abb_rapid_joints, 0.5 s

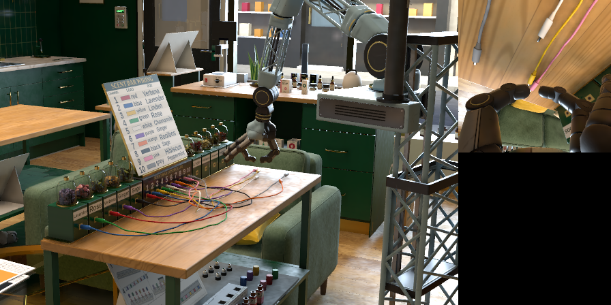R joints 11 57 0 108 -32 5 -26, 702 -140 927, 18 -8 -98, 69 72 7, 14, tips 0 -20 157, 30 124 157, 0 17 159, -30 125 157. Torso joints 752. Base. Camera -1015 1937 1569, 65 -73 -22, -74 -67 2
MoveAbsJ [11.3,56.5,0.0,108.3,-31.7,4.6,-26.1], vmax, fine, tool0;
g_MoveTo 14.1;
Set_thumb [0.0,-20.4,157.3];
Set_index [30.3,124.2,157.2];
Set_middle [0.0,17.0,159.5];
Set_ring [-30.3,124.6,156.9];
Set_torso [752.2];
Set_base [0.0,0.0,0.0];

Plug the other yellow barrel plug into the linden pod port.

MoveAbsJ [8.8,60.4,-3.3,106.9,-29.6,1.5,-23.4], vmax, fine, tool0;
g_MoveTo 14.9;
Set_thumb [0.0,-19.7,157.2];
Set_index [30.3,124.7,156.7];
Set_middle [0.0,18.1,160.3];
Set_ring [-30.3,126.9,154.7];
